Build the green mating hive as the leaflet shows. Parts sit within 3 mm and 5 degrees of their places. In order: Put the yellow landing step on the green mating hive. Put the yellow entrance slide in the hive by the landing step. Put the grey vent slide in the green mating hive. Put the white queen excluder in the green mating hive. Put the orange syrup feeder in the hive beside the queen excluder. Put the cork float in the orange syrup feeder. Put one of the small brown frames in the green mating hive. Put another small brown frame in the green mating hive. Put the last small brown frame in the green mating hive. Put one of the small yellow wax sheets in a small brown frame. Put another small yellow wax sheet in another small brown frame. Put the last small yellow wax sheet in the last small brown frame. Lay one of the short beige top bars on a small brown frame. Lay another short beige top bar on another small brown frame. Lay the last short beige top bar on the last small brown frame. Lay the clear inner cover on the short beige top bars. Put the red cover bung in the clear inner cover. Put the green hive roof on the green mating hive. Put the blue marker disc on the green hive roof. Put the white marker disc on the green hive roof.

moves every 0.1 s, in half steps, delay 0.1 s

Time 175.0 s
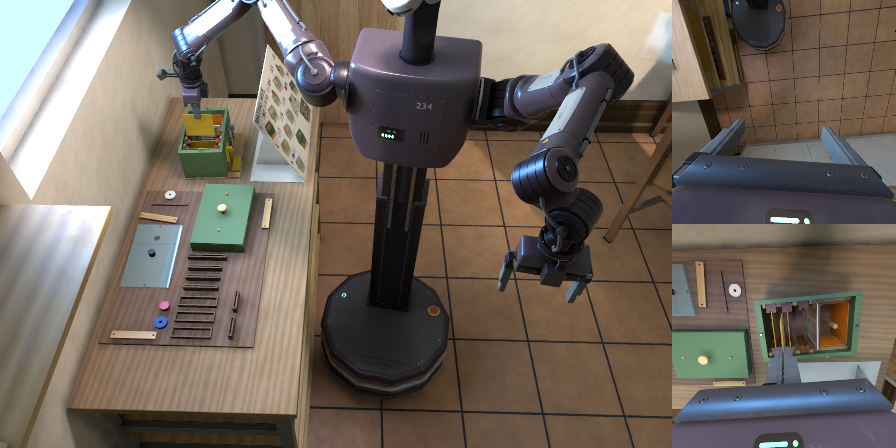C550 R387790612495600500497500600001e450675595 L588714394500600500598500479110e615648464

R500498539
R501498522
R502498510
hold
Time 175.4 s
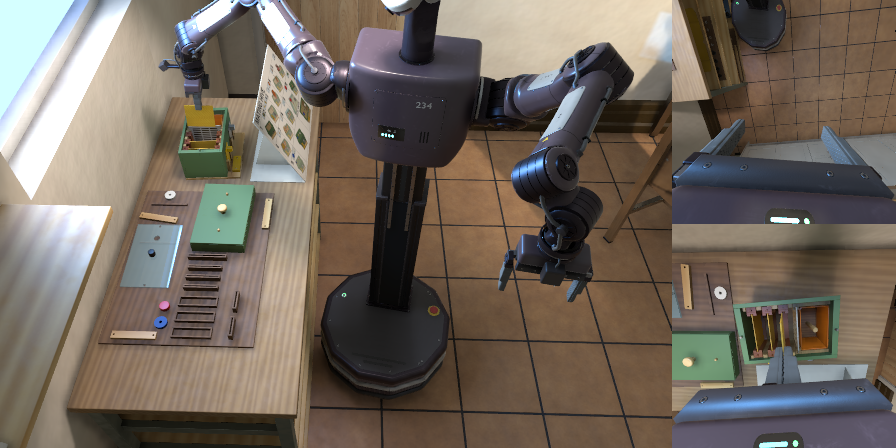C550 R386790619494600500496500600001e450676595 L588714394500600500598500479110e615648464

hold
hold
R503512503
R503526503
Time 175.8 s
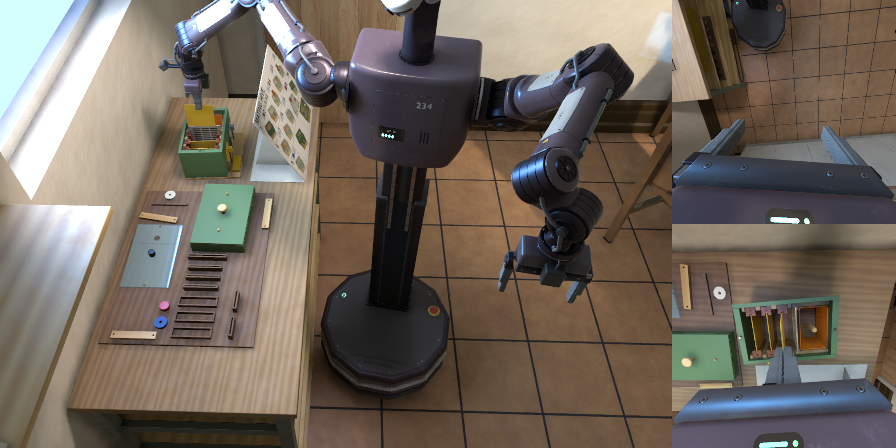C550 R386791619494600500496500600001e450677595 L588714394500600500598500479110e615648464

R502528501498500499500
R502524501
R502518501
R504514502
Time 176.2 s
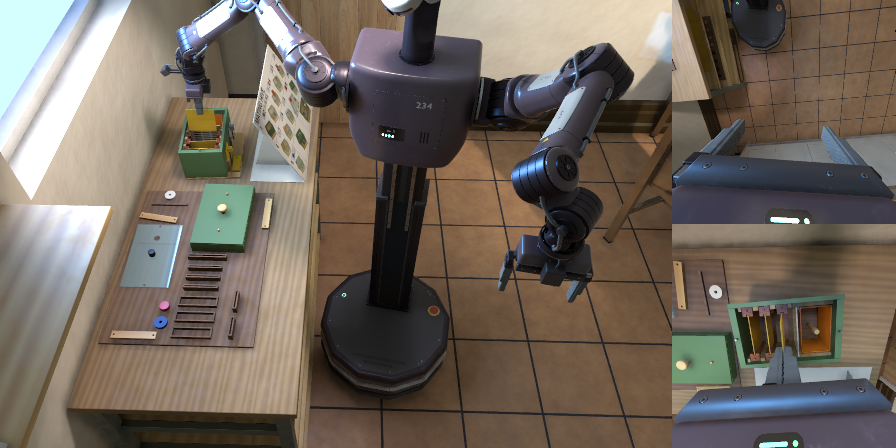C550 R386797619494600499496501600001e448681596 L588714394500600500598500479110e615648464

R505508502
R505506502
R505504502
R505504502
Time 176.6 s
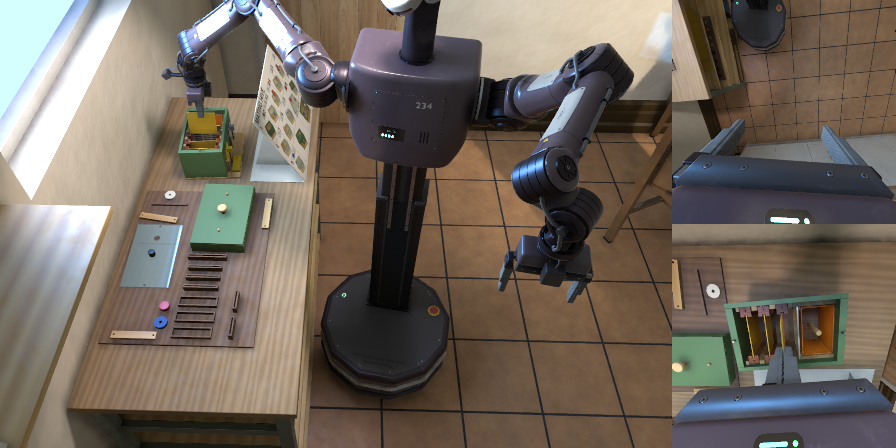C550 R387799619494600499496500600001e448682596 L588714394500600500598500479110e615648464

R502506501502500496500
R499508502501500494500
R499506502
hold
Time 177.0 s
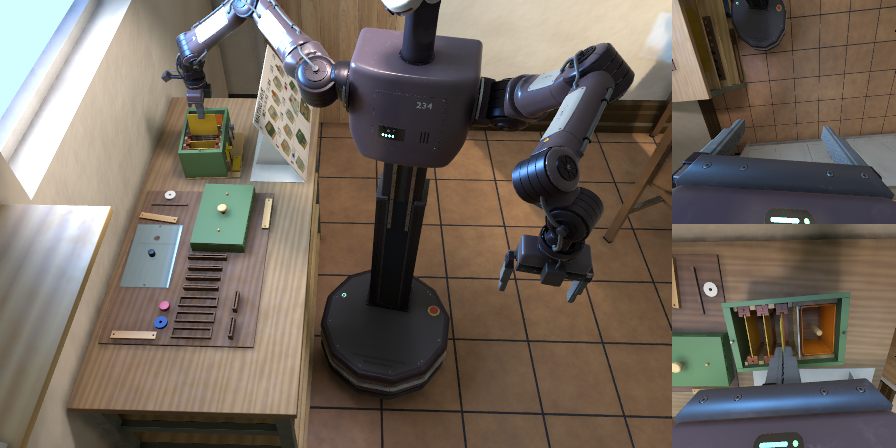C550 R386801620497600500496500600001e445684595 L588714394500600500598500479110e615648464

hold
R504498502
R502500501
R500514500501500498500
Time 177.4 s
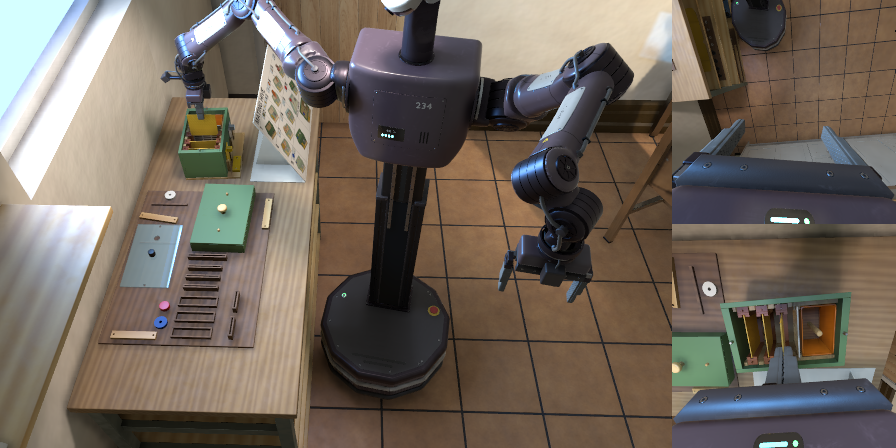C550 R386801620497600500496500600001e445684595 L589714394500600500598500479110e615648464

R497530501500500496500
R497540501500500496500
R497544501500500496500
R501548503
